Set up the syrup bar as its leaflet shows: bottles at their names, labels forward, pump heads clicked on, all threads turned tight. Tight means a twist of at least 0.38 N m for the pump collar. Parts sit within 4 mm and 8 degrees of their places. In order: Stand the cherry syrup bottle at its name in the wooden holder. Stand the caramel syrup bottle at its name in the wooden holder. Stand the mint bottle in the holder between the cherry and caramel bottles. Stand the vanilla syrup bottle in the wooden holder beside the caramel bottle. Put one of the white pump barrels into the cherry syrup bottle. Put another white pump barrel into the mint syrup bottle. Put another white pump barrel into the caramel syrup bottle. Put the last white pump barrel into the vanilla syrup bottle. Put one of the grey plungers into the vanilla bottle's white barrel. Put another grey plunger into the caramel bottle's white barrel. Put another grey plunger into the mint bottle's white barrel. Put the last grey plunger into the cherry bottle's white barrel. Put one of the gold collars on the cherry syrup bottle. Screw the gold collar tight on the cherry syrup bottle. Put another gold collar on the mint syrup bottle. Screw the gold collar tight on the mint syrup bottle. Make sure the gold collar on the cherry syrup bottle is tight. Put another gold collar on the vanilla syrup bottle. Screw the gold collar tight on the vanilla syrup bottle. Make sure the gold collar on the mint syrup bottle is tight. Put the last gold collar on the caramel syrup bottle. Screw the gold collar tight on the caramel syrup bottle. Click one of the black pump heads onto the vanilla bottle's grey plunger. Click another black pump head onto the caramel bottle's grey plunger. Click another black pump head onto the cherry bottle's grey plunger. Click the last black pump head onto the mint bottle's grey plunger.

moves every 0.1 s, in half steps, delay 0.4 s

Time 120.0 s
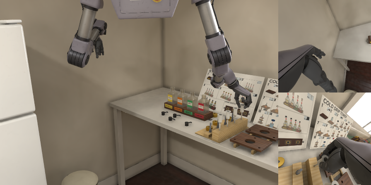C517 R645640627500600500600500493012t515533624i522561626m505561625r489540563l473538556e591553562 L433566680500600500493500400096t515512623i526395624m505394625r484394622l460398603e423553583

R500456500
R500432500
R495416506501498501500r500501498l500501498
R471422528500490503500
R447438552499480501500
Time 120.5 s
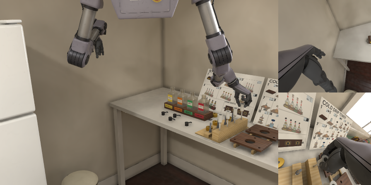C517 R645635627501600500600499493012t515533624i522560625m505561625r488541558l473539553e592553559 L433566680500600500493500400096t515512623i526395624m505394625r484394622l460398603e423553583

R431450569499474501500
R428456572500474500500
R425458575500472500500
R424458574500470500500
R425458572500470500500
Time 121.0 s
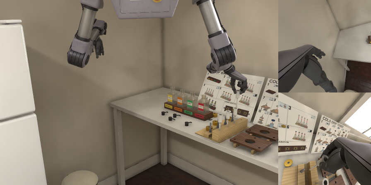C517 R638618634500600500600500503012t515533624i522560625m505561625r488542556l472540551e593551555 L433566680500600500493500400096t515512623i526395624m505394625r484394622l460398603e423553583

R425458572501470501500
R425460575501470501500
R428460572500472500500
R432462568500476500500
R440470559500480500500
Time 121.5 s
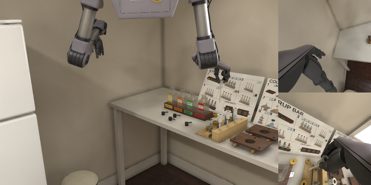C517 R618607653500600500596500529012t515533624i522560625m505561625r488542556l472540551e577557565 L433566680500600500493500400096t515512623i526395624m505394625r484394622l460398603e423553583

R459492538501486501500
R475510524501492501500
hold
R497506503
hold
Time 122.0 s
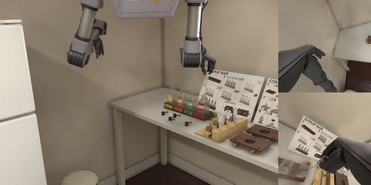C517 R600598671501600500587500549012t515533624i522560625m505561625r488542556l472540551e561558578 L433566680500600500493500400096t515512623i526395624m505394625r484394622l460398603e423553583

Rt501520493i499488496r500501500
R501502499
R501520499501500496500
R501544499504500493500
R499570499
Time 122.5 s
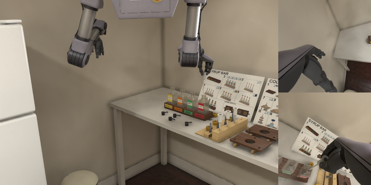C517 R598600672500600500586500551012t515533624i522560625m505561625r488542556l472540551e559558580 L433566680500600500493500400096t515512623i526395624m505394625r484394622l460398603e423553583

R500586500
R500588500
R499582499
R499560499
R500540500
